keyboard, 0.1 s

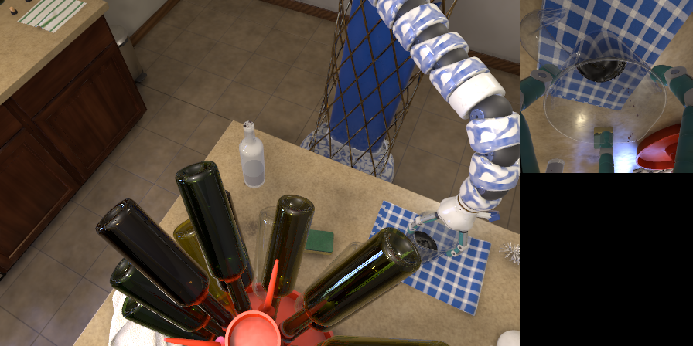R 434 964 377, -15 99 -7, -55 -15 -82, 111, tips 0 -63 147, 53 30 147, -57 33 147. Camera 1102, -4 86 51, 100 4 0

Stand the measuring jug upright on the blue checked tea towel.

> a1 x15
